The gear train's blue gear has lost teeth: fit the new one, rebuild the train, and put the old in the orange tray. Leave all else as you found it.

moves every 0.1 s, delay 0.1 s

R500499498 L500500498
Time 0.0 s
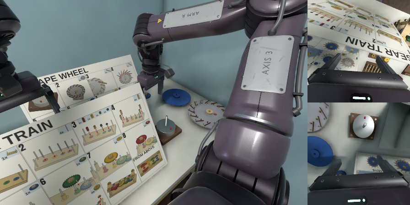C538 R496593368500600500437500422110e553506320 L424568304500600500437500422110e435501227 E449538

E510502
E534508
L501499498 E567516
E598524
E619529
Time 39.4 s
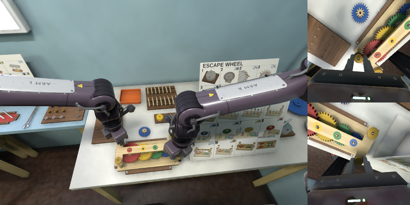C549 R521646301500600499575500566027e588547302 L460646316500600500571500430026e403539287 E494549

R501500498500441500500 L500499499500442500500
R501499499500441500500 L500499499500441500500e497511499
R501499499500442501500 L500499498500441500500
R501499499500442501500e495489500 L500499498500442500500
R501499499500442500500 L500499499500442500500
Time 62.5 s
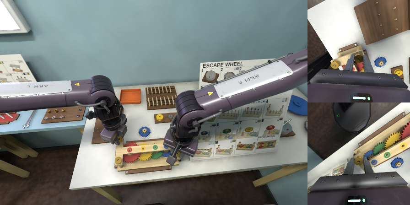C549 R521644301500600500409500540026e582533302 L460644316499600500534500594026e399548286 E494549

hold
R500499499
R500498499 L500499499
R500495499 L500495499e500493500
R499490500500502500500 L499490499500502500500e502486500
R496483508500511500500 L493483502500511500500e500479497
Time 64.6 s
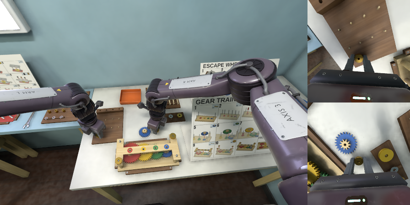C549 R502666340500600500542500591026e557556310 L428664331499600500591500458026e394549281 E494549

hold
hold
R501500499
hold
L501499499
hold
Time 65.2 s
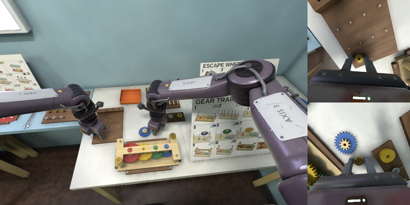C549 R502667340500600500541500591036e557557310 L428664331499600500591500458036e394550282 E494549

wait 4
R502499499
hold
R501499499
hold
hold
R501484499 L501484499
R501467499 L502467499
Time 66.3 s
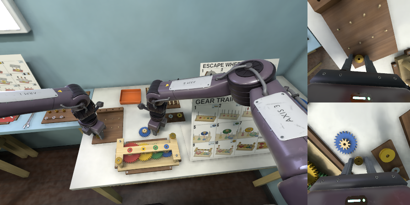C549 R502667340500600500541500591036e558557310 L428664331499600500591500458036e394550282 E494549

R502451498500502500500 L503450497500502500500
R504443495500506500506 L507443491500507500506
R510446489500522500500 L519451478500522500500
R517459483499539499500e521477494 L532466465499539500500e501476494
R521478479499550499500e522486493 L541483457499549500500e507481501
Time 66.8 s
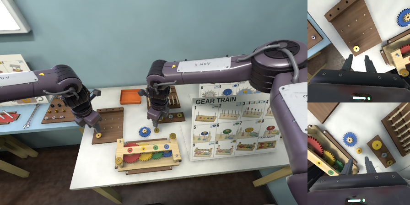C549 R504642339500600500555500584036e567544309 L432640327500600501583500444042e390538276 E494549

R523492477500555500500e523493493 L545495452499554500500
R523500476500557500500e524500493 L546500451500555500500
R522501477500556500500e522497492 L545501453500554500500
R520507478499550500500e519501493 L537507459499546500500
R516513482499542500500e513510496 L528513468499535500500
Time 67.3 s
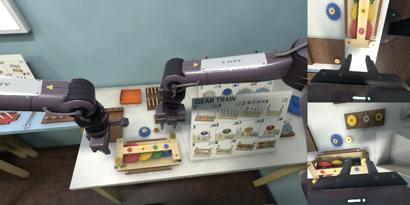C549 R515636327500600500600500498042e580539305 L455636303500600500499500400042e396530279 E494549

R509517489499525500500 L515517483500519500500
R503517497 L505518494
R500515500500501499500 L499515499
R498511499500500499477 L498511499500499499477
L499505499
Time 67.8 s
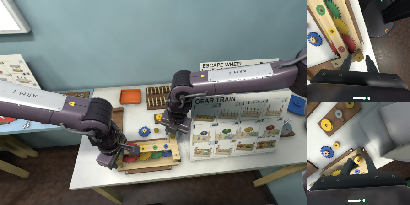C549 R519645323500600499591500459042e583544304 L463645295499600500466500406042e403533285 E494549

R500501498 L500501499500500500500
hold
hold
hold
hold
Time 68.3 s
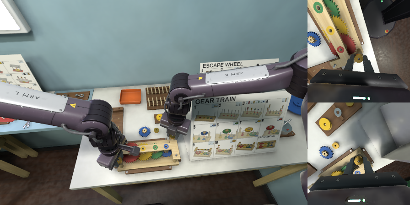C549 R519646322500600499591499459027e583545304 L463646295500600500466500406027e403534286 E494549

R500499499500500500490
L501499499500500500490
hold
hold
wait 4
R500499499500475501500 L501499499500475500500
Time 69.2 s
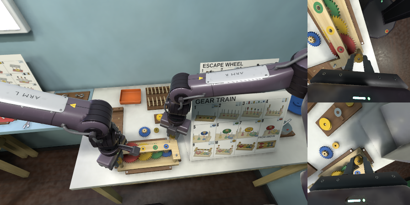C549 R519646322500600499591499459027e583545304 L463646295500600500466500406026e403534286 E494549

R500499499500451501500 L501499499500451500500
R500499499501442501500e492488501 L500499499500442500500
R500499499500441501500 L500499499500441500500
R500499499500441501500 L500499499500441500500e495510499
R500499499500442501500 L500499499500441500500
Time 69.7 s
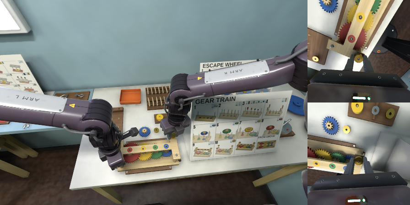C549 R519646322501600500588500548027e581540304 L463646295500600500554500416026e400539285 E494549

R500499499500442501500e491486500 L500499499500442500500
R500499498500442501500 L500499499500442500500
R500499498500442501500e496495500 L500499499500442500500e497509498
R500499498499441500500 L500499499500441500500
R500499498499442500500e500503501 L500499499500441500500
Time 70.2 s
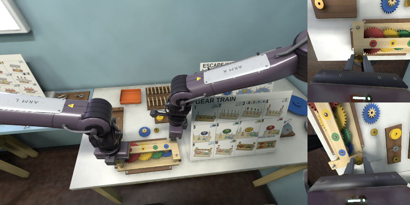C549 R519646322500600500497500600027e577533304 L463646295500600500599500511026e398545284 E494549

R500499498499442500500 L500499499500442500500
R500499499499442500500 L501499499500442500500e498507499
R500500499499445500510 L501499499500445500510
R500500499499464500506 L501499499500464500505
R500500499500488500500 L501499499500488500500
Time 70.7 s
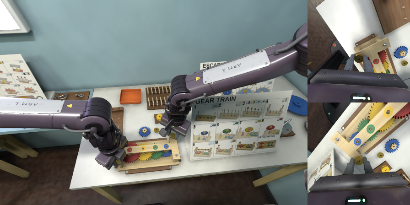C549 R519646323500600500412500548027e575530304 L463646295500600500541500591026e396550283 E494549

R501500499500520500500 L501499499500520500500
R501499499500546500500 L500500499500546500500
R501499499500556500500 L500500499500557500500e503490502
R501499499500558500500 L500499499500558500500
R501499499500559500500 L500499499500558500500
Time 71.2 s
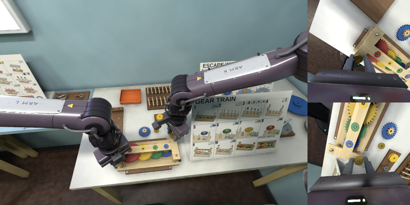C549 R519646322500600500455500590033e578534304 L463646295500600500586500551031e396548284 E494549

R500500499500559500500 L501500498500559500500e506490503
R500500499500558499500 L500499499501559500500
R500499499500558499500e503511501 L500499499500558500500
R500499499500558500500 L500499498500558500500
R500499499500558500500 L500499499500558499500e505489501
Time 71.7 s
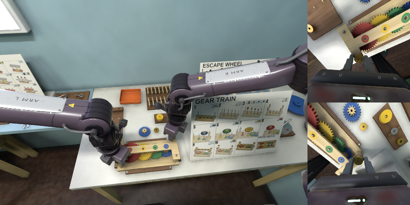C549 R519646322500600500560500580033e582541304 L463646295499600500584500446031e399542285 E494549

R501500498500558500500 L500500499500558500500
R500500499500558500500 L500500499500558500500
R500500499500559499500e500510501 L500499499500559500500
R500499499500555499487 L500499499500555500488
R499499499501536500500 L500500499500536500500
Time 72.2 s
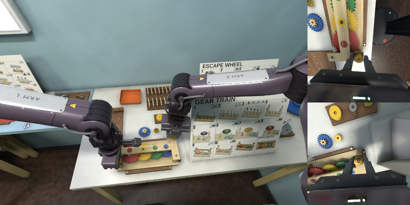C549 R519647322500600499598500482033e584549304 L463647295500600500489500401031e401538286 E494549

R500500498500512500500 L500500499500512500500
R500499499500480500500 L500499499500480500500
R500499499500454500500 L500499498500454500500e495508498
R500499499500443500500e493487502 L500499499500443500500
R500499499500442500500 L500499499500441500500
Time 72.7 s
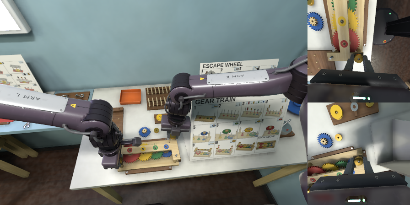C549 R519646322500600499600500505027e584548304 L463646295500600500513500401027e402536286 E494549

R500499499500442500500 L500499499500441500500
R500499499500441501490 L500499499500442500490
R500499499500441501500e494487501 L500499499500442500500e495509498
R501499499500442501500 L500499498500442500500
R501499499500442501500 L500499498500442500500
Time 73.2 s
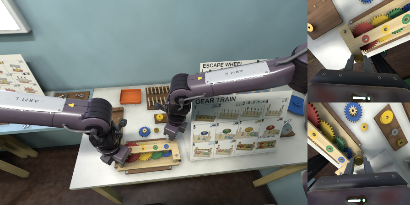C549 R519646322500600500539500592027e581541304 L463646295500600500595500467027e398543285 E494549

R501499499500442500500 L500499499500441500500e498508499
R501499499500442500500 L500499499500441500500
R501499499500442500500e489485500 L500499499500442500500
R501499500500441500500 L500499499500442500500
R501499500500445500510 L500499499500445500510
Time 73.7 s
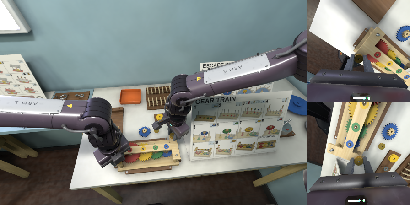C549 R519646322500600500436500577027e578534304 L463646295500600500572500570026e396548284 E494549

R501499500500464500505 L500499499500464500505
R501499499500489500500 L500499499500488501500
R501499499500520500500 L501499499500520500500e503494502
R500499499500546500500 L501500499500546500500
R500500499500557500500 L501499499500556500500
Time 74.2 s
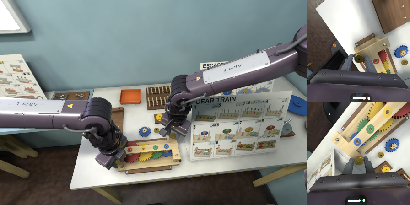C549 R519646322500600500422500562032e576531304 L463646295500600500557500582033e396550283 E494549

R500500499500558500500 L501499499500558500500e503489502
R500499499500558500500 L500499499500559500500
R501499499500558499500e504512501 L500500499500559500500
R501499499500558499500 L500500499500558500500
R500500499500558500500 L500499499500558499500
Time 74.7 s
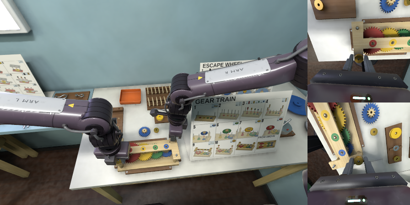C549 R519646322500600500520500598032e580539304 L463646295500600500599500487031e398545284 E494549

R499500498501559500500 L500499498500558500500e503488501
R500499499501559500500e502510500 L501499499500558500500
R500499499500558500500 L500499499500559500500
R500499499500558500500 L500499499500558500500
R500500499500558499500 L500500499500558500500e507488502
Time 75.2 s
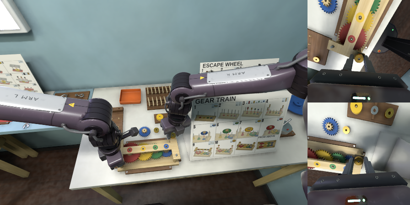C549 R519646322500600500597500525032e583545304 L463646295500600500533500405031e400539285 E494549

R500500499500555499488 L500500499500555500488
R500499499500536500500 L500499499500536500500
R500499499500512500500 L500499498500512500500
R500500498500480500500 L500499499500480500500
R500500498500454500500e494490502 L500499499500454500500
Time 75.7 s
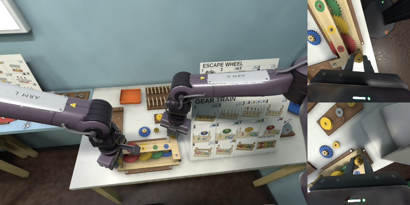C549 R519646322500600500594500466027e585550304 L463646295499600500473500404027e402534286 E494549

R500500498500443500500 L500499499500443500500
R500500498500441500500 L500499499500442500490
R500500498500442500490e494488501 L500499499500442500500e495510499
R501500498500442500500 L500499499501441500500
R501500498500441500500 L500499499501441500500
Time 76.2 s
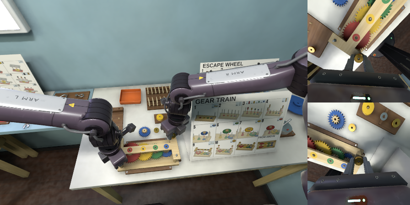C549 R519646322500600500575500566027e583544304 L463646295500600500571500430026e399540285 E494549

R501500498500441500500 L500499499500442500500e497508499
R501500498500442500500 L500499499500442500500
R501500499500442500500e493485500 L500499499500441500500
R501500499500442500500 L500499499500441500500
R501500499500442500500 L500499499500442500500
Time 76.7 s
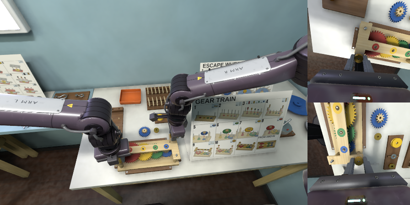C549 R519646322500600500475500597027e579537304 L463646295500600500594500533026e397546284 E494549

R501500499500441500500 L500499499500442500500e498507499
R501500499500445500510 L500499499500445500510
R501500499500464500505 L500499499500464500506
R501500500500484500500 L500499499500484500500
hold
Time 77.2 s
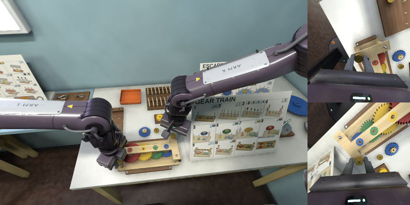C549 R519646322500600500409500542037e576531304 L463646295500600500536500593026e396551283 E494549

hold
hold
R500499498500500500500
hold
R500499499
hold
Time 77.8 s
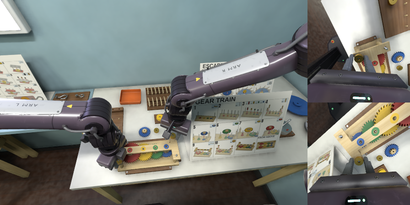C549 R519646322500600500409500541032e575531304 L463646295500600500534500594032e395551283 E494549

hold
R500499499500525500500 L500500499500524500500
R500499499500549500500 L500500499500549500500e503492502
R501500499500558500500 L501499499500558500500
R501500499500558500500 L501499499500558500500
R500500499500558500500e505512501 L500499499500558500500e504490502
